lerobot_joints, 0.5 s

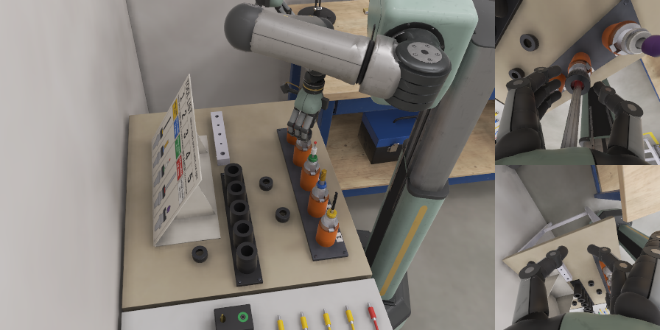R joints 127 69 -129 123 -80 8 -39, 416 -370 1134, 0 1 -100, -100 1 0, 30, tips 0 -24 145, 23 103 129, 0 23 147, -23 99 133. L joints 96 -10 -115 124 -70 -8 -76, 257 -25 1009, 4 8 -100, -45 -89 -9, 51, tips 0 35 145, 23 -33 146, 0 -34 146, -23 -34 146. Torso joints 903. Base. Camera 289 984 1951, 9 -66 -74, -99 -15 1
{"right_j1.pos": 126.7, "right_j2.pos": 68.9, "right_j3.pos": -128.8, "right_j4.pos": 123.2, "right_j5.pos": -79.7, "right_j6.pos": 8.4, "right_j7.pos": -38.8, "right_grip.pos": 24, "right_thumb_x.pos": 0.0, "right_thumb_y.pos": -24.5, "right_thumb_z.pos": 145.3, "right_index_x.pos": 23.0, "right_index_y.pos": 102.8, "right_index_z.pos": 129.1, "right_middle_x.pos": 0.0, "right_middle_y.pos": 23.3, "right_middle_z.pos": 146.9, "right_ring_x.pos": -23.0, "right_ring_y.pos": 98.8, "right_ring_z.pos": 132.5, "left_j1.pos": 95.7, "left_j2.pos": -10.0, "left_j3.pos": -114.5, "left_j4.pos": 123.8, "left_j5.pos": -70.4, "left_j6.pos": -7.7, "left_j7.pos": -75.6, "left_grip.pos": 41, "left_thumb_x.pos": 0.0, "left_thumb_y.pos": 35.0, "left_thumb_z.pos": 144.9, "left_index_x.pos": 23.0, "left_index_y.pos": -32.7, "left_index_z.pos": 146.2, "left_middle_x.pos": 0.0, "left_middle_y.pos": -34.0, "left_middle_z.pos": 146.4, "left_ring_x.pos": -23.0, "left_ring_y.pos": -33.7, "left_ring_z.pos": 146.0, "t1.pos": 903.4, "forward.pos": 0.0, "left.pos": 0.0, "turn_left.pos": 0.0}

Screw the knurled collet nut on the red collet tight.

{"right_j1.pos": 126.0, "right_j2.pos": 69.0, "right_j3.pos": -128.6, "right_j4.pos": 123.1, "right_j5.pos": -79.5, "right_j6.pos": 8.0, "right_j7.pos": -38.8, "right_grip.pos": 23, "right_thumb_x.pos": 0.0, "right_thumb_y.pos": -24.4, "right_thumb_z.pos": 145.4, "right_index_x.pos": 23.0, "right_index_y.pos": 102.2, "right_index_z.pos": 129.5, "right_middle_x.pos": 0.0, "right_middle_y.pos": 22.9, "right_middle_z.pos": 146.4, "right_ring_x.pos": -23.0, "right_ring_y.pos": 102.5, "right_ring_z.pos": 128.9, "left_j1.pos": 93.2, "left_j2.pos": -6.0, "left_j3.pos": -113.5, "left_j4.pos": 121.8, "left_j5.pos": -69.7, "left_j6.pos": -4.8, "left_j7.pos": -20.4, "left_grip.pos": 41, "left_thumb_x.pos": 0.0, "left_thumb_y.pos": 36.2, "left_thumb_z.pos": 144.7, "left_index_x.pos": 23.0, "left_index_y.pos": -33.4, "left_index_z.pos": 146.0, "left_middle_x.pos": 0.0, "left_middle_y.pos": -33.4, "left_middle_z.pos": 146.3, "left_ring_x.pos": -23.0, "left_ring_y.pos": -34.4, "left_ring_z.pos": 145.7, "t1.pos": 906.2, "forward.pos": -0.2, "left.pos": 0.1, "turn_left.pos": 0.0}
